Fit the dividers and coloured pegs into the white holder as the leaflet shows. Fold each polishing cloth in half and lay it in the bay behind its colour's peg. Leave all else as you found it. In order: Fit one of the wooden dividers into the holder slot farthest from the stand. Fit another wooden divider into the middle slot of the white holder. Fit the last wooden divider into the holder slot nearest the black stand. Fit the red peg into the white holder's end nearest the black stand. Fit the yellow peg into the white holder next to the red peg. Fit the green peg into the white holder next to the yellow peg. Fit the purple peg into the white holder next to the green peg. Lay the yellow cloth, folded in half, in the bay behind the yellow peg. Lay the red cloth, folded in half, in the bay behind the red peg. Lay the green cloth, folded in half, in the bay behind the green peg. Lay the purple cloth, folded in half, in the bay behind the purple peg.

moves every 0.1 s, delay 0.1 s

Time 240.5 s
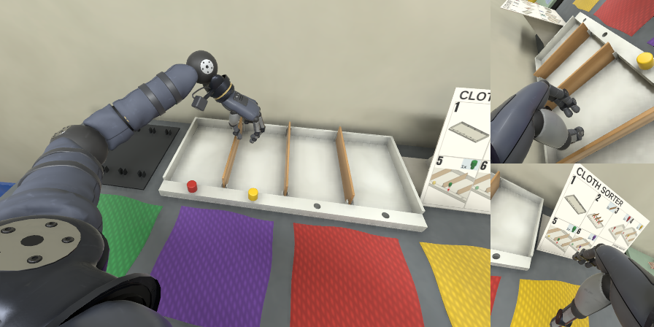C546 R615584298500600500553500585096t515488623i521606624m504606625r487607622l472604602e630574212 L503608380502600509401500516023t515472625i524434626m506434625r490460566l479461559e420579335 E532546

L544500492500500500500i500499500e531502511
L544500492
L539502493
L532505495
L521510497t500499500i500501500m500501500
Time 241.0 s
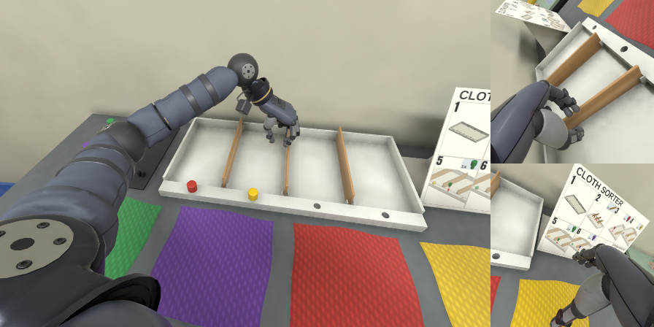C546 R615584298500600500553500585096t515488623i521606624m504606625r487607622l472604602e630574212 L526608376501600508401500516024t515473625i524433626m506433625r490460566l479461559e437581340 E532546

L510514498
L503517499i500502500
L501517499m500501500
L500514500
L500510500
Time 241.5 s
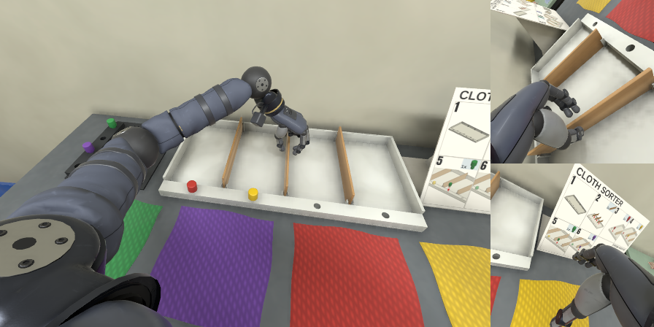C546 R615584298500600500553500585096t515488623i521606624m504606625r487607622l472604602e630574212 L532616375501600508401500516022t515472625i524435626m506434625r490460566l479461559e442584340 E532546

L500506500
hold
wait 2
Lt500497500i500502500m500501500
Lt500497500r500500499l500500499
Lr500500499l500501500
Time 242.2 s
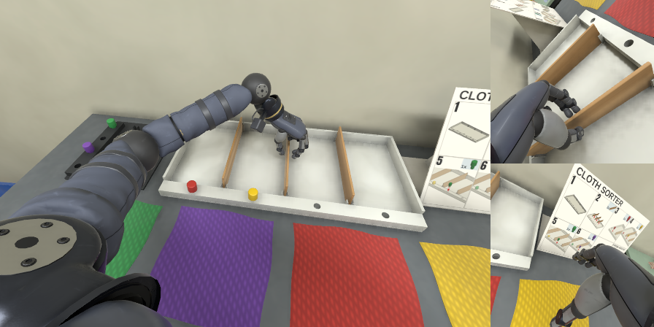C546 R615584298500600500553500585096t515488623i521606624m504606625r487607622l472604602e630574212 L532619375501600509401500516021t515471625i524436626m506435625r490460566l479461559e441585339 E532546

Lm500502500r500500501
Lt500494500i500506500m500505500r500500501
hold
Lt500494500i500506500m500505500
Lt500494500i500506500m500505500
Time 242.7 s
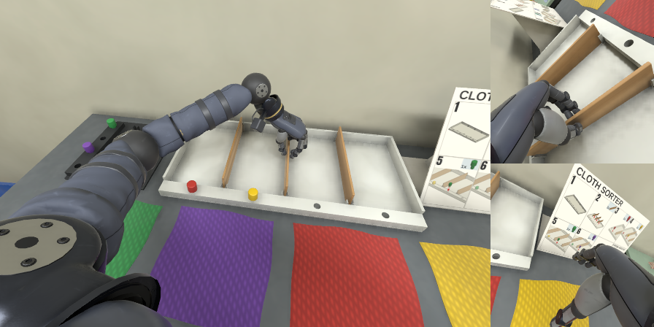C546 R615584298500600500553500585096t515488623i521606624m504606625r487607622l472604602e630574212 L532619375501600509401500516008t515465625i524442626m506440625r490460566l478461560e441585339 E532546

Lt500499500i500506500m500505500
Li500506499m500505500
Li500502499m500505500
Lt500493499i499504499m500500499
Lt500492498r500500498l501499499
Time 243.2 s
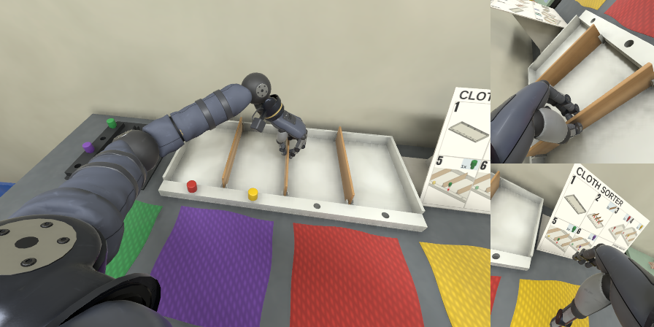C546 R615584298500600500553500585096t515488623i521606624m504606625r487607622l472604602e630574212 L532619375502600509401500516003t515465625i524446626m506446626r490460566l478461560e441585339 E532546

Lt500493498m500499499l501499498
hold
Lm500501500r500500498
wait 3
L500499500
L500498500
L500497500
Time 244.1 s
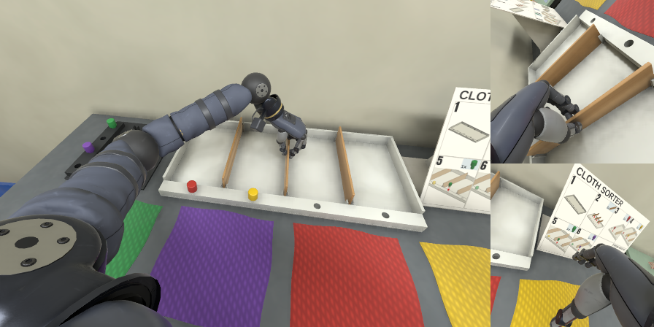C546 R615584298500600500553500585096t515488623i521606624m504606625r487607622l472604602e630574212 L532619375501600509401500516003t515463625i524446627m507445625r490460563l479460557e441585339 E532546

L500496500
L500496500
L500496500
hold
hold
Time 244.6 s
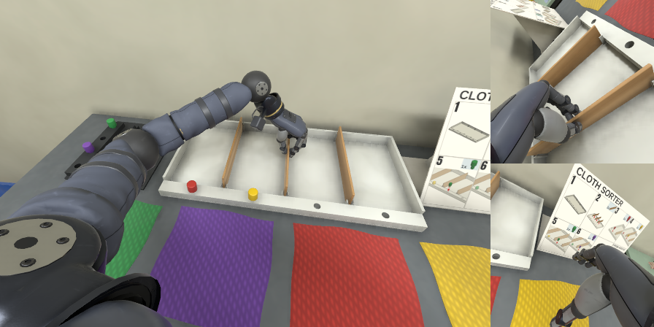C546 R615584298500600500553500585096t515488623i521606624m504606625r487607622l472604602e630574212 L532617376501600509401500516003t515463625i524446627m507445625r490460563l479460557e442585339 E532546

L500498499
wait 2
Lt501496499i499503499
Lt500499500i500501500
Lt500501500i500499500m500499500
L500498500t500502500i500498500m500497500
Lt500499500i500501500m500499500
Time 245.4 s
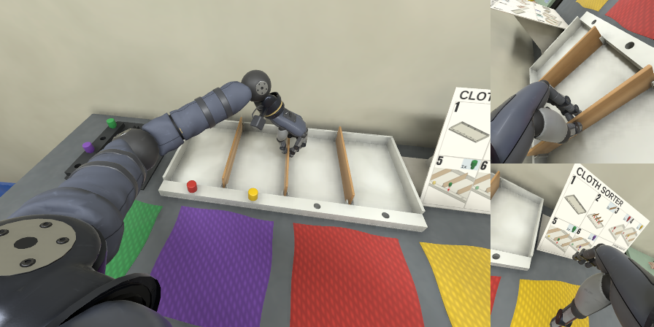C546 R615584298500600500553500585096t515488623i521606624m504606625r487607622l472604602e630574212 L532617375502600509401500516004t515464625i525445627m507445625r490460563l479460557e441585339 E532546

L499498500t500500499i500497500m500499500
L499497500t500503500i501492501m500497500
L500493500t500508499i500487499m500493500r500500501l500500501
L500489500t500503499i499494498m500498500r500500502
L499484499t500503499i499496498m500496500l500500502
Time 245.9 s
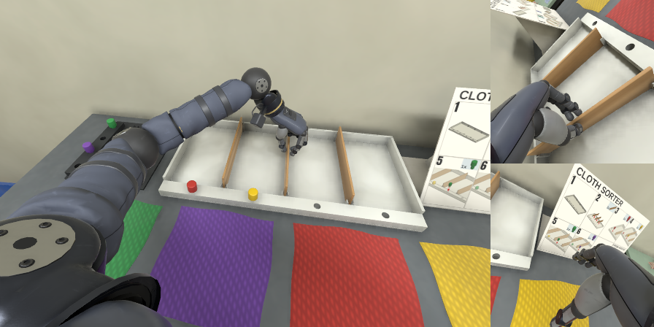C546 R615584298500600500553500585096t515488623i521606624m504606625r487607622l472604602e630574212 L532615376502600509401500516013t515468625i525439627m507440625r490460563l479460558e442584340 E532546

L496482498500499500500t501500500i500500499m500499500r500500502
L488484495500497500500
L478490491499495500500
L468495486498493500500t500494499i499502500m500503499r500500499
L461498483498492500500t500497500i500503500m500502500r499500500e455495487
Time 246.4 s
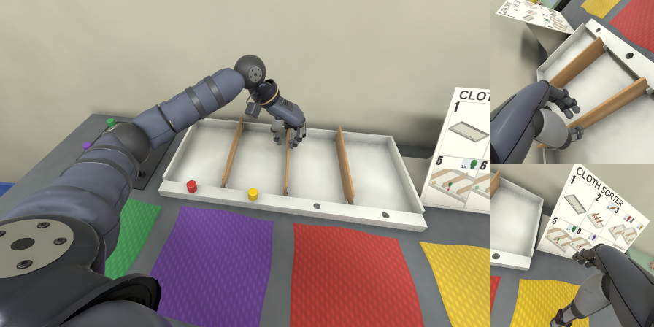C546 R615584298500600500553500585096t515488623i521606624m504606625r487607622l472604602e630574212 L527607373501600508401500512018t515470624i524436625m507437625r490460566l479461559e436581340 E532546

L458500482498491500500t500494498i499502499m500502499e452491484
L458500482498491500500t501488496i499506498m499505498r500499498l500500498e452488481
L458500482498491500500t500499500i500501500m500501500r501500500l500501500
L458500482498491500500t500493498i500504499m500504499r500500499l500500499
L458500482498491500500t499506502i501497501m500498501r500500501l500500501
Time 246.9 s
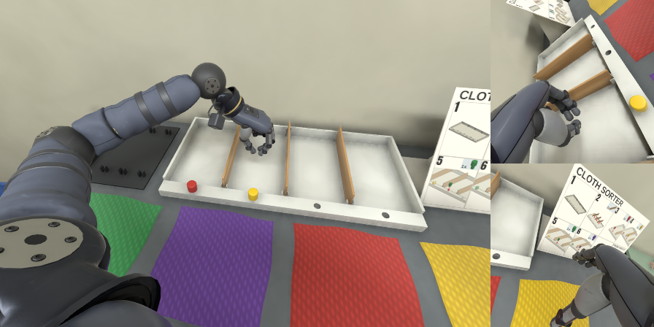C546 R615584298500600500553500585096t515488623i521606624m504606625r487607622l472604602e630574212 L505607364500600506400501495003t516460622i523441624m506442624r490460565l479461558e411576330 E532546

L459500482498491500500t501493498i499503499m500504499r500500499l500500499
L459500482498491500500t500505502i500499501m500499501r500500501l501500501
L458500482498491500500t500498500m500501500l501500500
L458499482498491500500t501488496i499506499m499506498r500500498l501500499
L459500483498491500500t500502501i500501501m500499501r500500501l500500501
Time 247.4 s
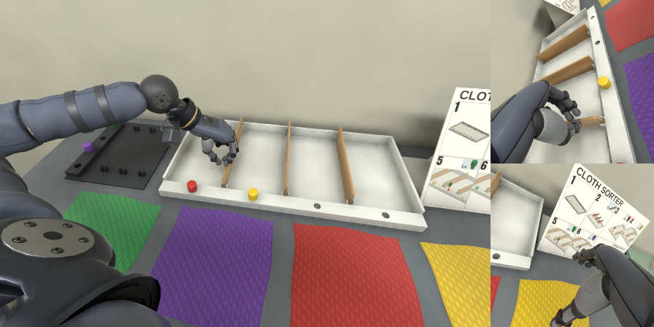C546 R615584298500600500553500585096t515488623i521606624m504606625r487607622l472604602e630574212 L482607354500600503402501478004t516461623i523441625m506443624r490460565l479461559e388556312 E532546

L463502485498492500500t500496499i500502499m500502499r500500499l500500499
L469504487499493500500t499508503i501500501m501498502r500500502l500500501
L480508492499496500500t500498499i500502499m500502499r500499500
L491513497t501490496i499506498m500505498r500499498l500500498
L497515500t500503501i500500501m500499501r500500501l500500501
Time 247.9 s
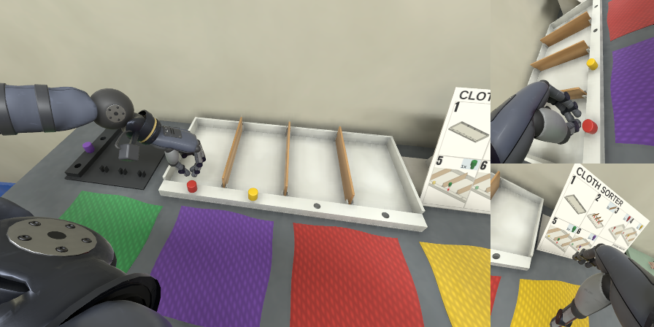C546 R615584299500600500553500585096t515488623i521606624m504606625r487607622l472604602e630574213 L464609346500600500406500465000t515460623i523444625m506445624r490460566l479461559e381534295 E532546

L499514500500500501500i501498501l500500501
L500510500r500500502
L500507499
L500505500
L500505500
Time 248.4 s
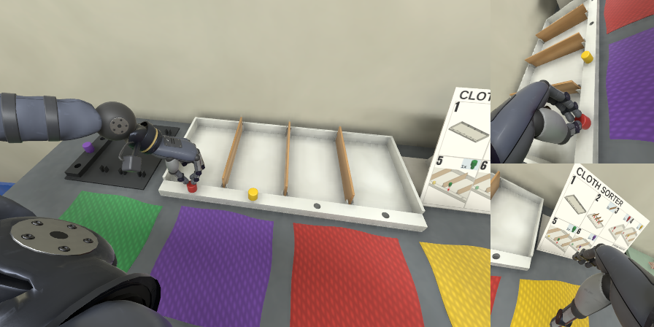C546 R615584298500600500553500585096t515488623i521606624m504606625r487607622l472604602e630574212 L464615346500600500406500465003t515462624i524444625m506444625r490460566l479461560e382535297 E532546

L500504500
L500505499
L500506499
Li500499501m500498501
hold
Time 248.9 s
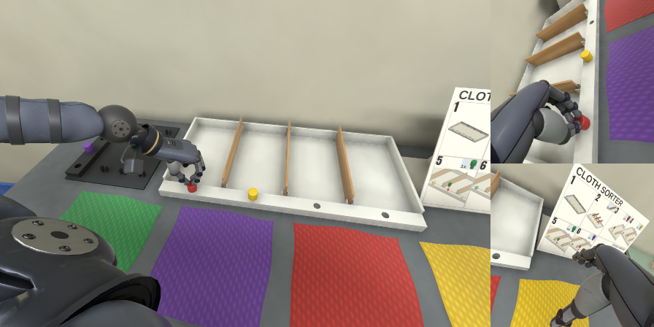C546 R615584299500600500553500585096t515488623i521606624m504606625r487607622l472604602e630574213 L464616346500600501406500465002t515462624i524445625m506445624r490459566l479461560e382535298 E532546

Lm500496501
Li500497502m500496502
hold
Li501496502
L498503499
L498499500i501495500
L499492500i501496500
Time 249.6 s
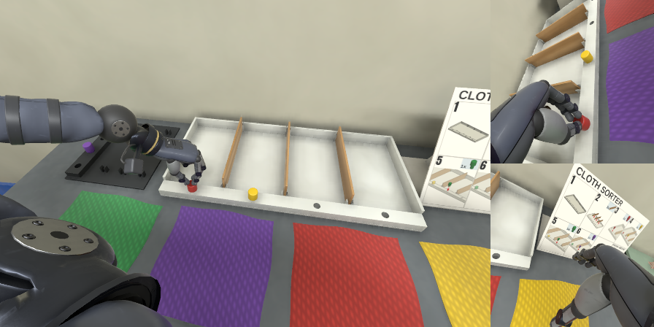C546 R615584299500600500553500585096t515488623i521606624m504606625r487607622l472604602e630574213 L464616346500600501406501465004t515463624i523445626m506442626r490459566l479461560e382535298 E532546

L499485500500499500500t500501500
L495482504500497500500i500501499m500501499
L488485509500495500500t500502500i500500499m500500499
L480491517500492500500t500502500
L472496525500489500500t500503500i500497500m500497500
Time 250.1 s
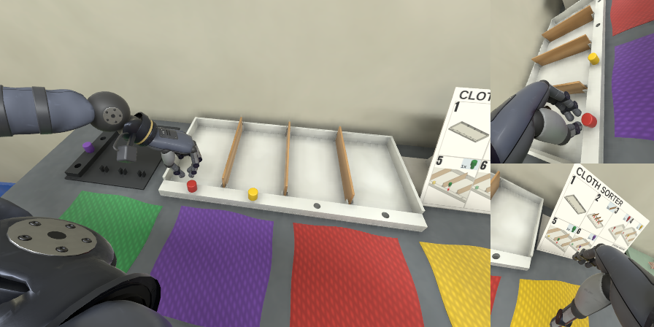C546 R615584299500600500553500585096t515488623i521606624m504606625r487607622l472604602e630574212 L461609348500600500408500461006t515464624i524442625m506442625r490459566l479461560e381532294 E532546

L467498529500487500500t500503500
L465499529500486500500t500504500i500497500m500496500
L465500530500485500500
L465501530500485500500t500504500i500497500m500497500
L465500530500485501500m500498500
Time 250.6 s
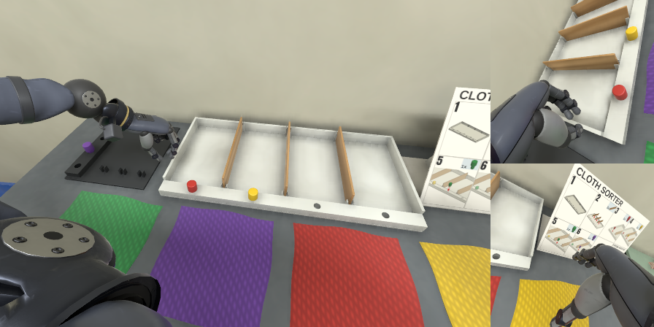C546 R615584298500600500553500585096t515488623i521606624m504606625r487607622l472604602e630574212 L444608363500600500420500440015t515468624i524439625m506438625r490459566l479461560e380531291 E532546

L465500530500485501500t500504500i500496500m500497500
L465500530500486500500
L465500530501486500500t500503500i500496500m500496500
L465500530501485501500t500502500
L465500530500485501500t500504500i500496500m500496500
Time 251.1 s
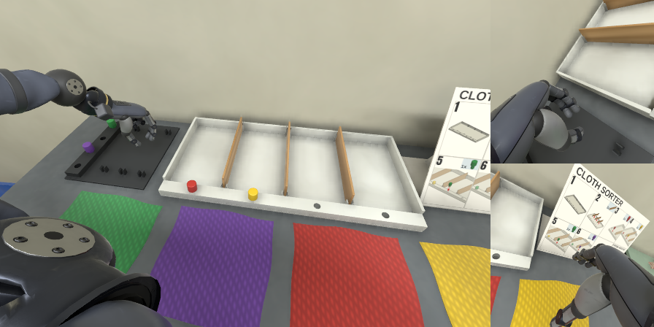C546 R615584298500600500553500585096t515488623i521606624m504606625r487607622l472604602e630574212 L425608379500600500439500421023t515473624i524434625m506434625r490459566l479461560e381533293 E532546

L465500529500486500500t500503500
L465500530501486500500t500504500i500496500m500496500
L465500530501485501500
L465500530500485501500t500504500i500497500m500497500
L466500530500485500500m500498500
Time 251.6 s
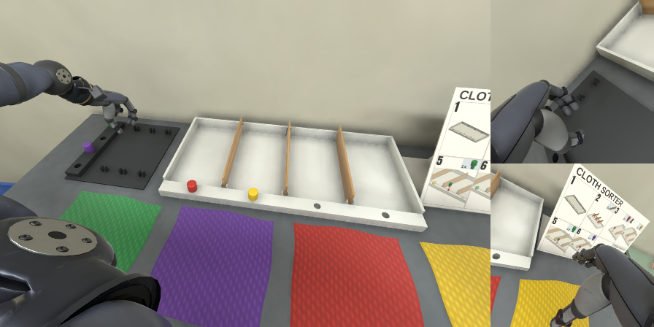C546 R615584298500600500553500585096t515488623i521606624m504606625r487607622l472604602e630574212 L406608396500600500464500407033t515477624i524429625m506429625r490459566l479461560e382538299 E532546

L466500530501486500500t500504500i500497500m500497500
L466500529501486501500
L467501528500486501500t501503500i500497500m500497500
L474505523500489501500
L482510516501492501500
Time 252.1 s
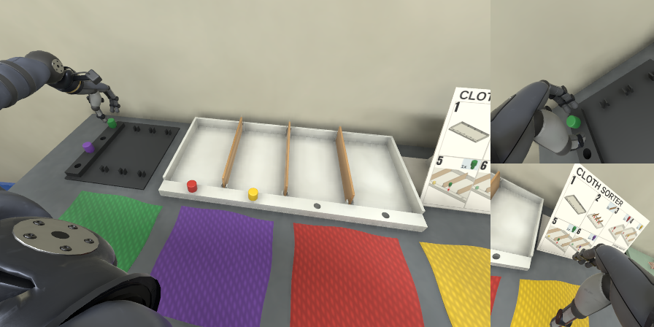C546 R615584298500600500553500585096t515488623i521606624m504606625r487607622l472604602e630574212 L387608412500600500490500401041t515482624i524425625m506425625r490459566l479461560e386551309 E532546

L490514509501496501500
L496516503
L499517500
L500517500
L501513500
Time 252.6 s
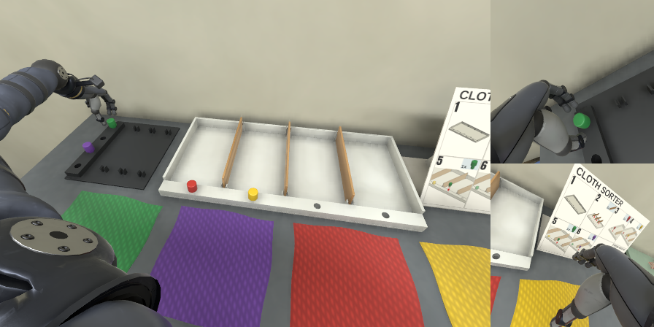C546 R615584298500600500553500585096t515488623i521606624m504606625r487607622l472604602e630574212 L382616416500600500497500400044t515483624i524424625m506424625r490459566l479461560e389559314 E532546

L501508500
L500503500
hold
hold
hold
L500500501t500496500i500501500m500502499
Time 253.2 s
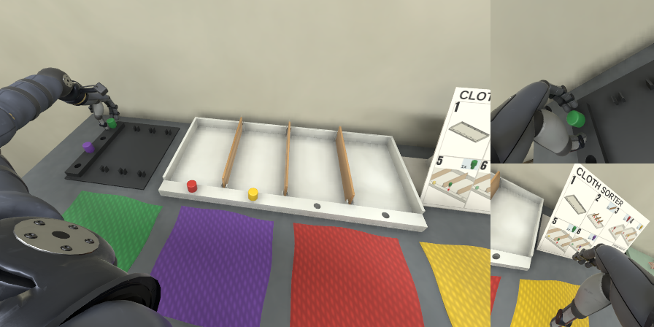C546 R615584298500600500553500585096t515488623i521606624m504606625r487607622l472604602e630574212 L382620416500600500497500400044t515483624i524424625m506424625r490459566l479461560e390561314 E532546

L500500502t501486498i499506499m500507498r500500498l500500498
Lt500493500i500507500m500508500r500501500l501500500
Lt499491501i500511501m500511501
Lt499500501i500509501m500505501r500500501l500500501
Lt499498500i500504500m500505500
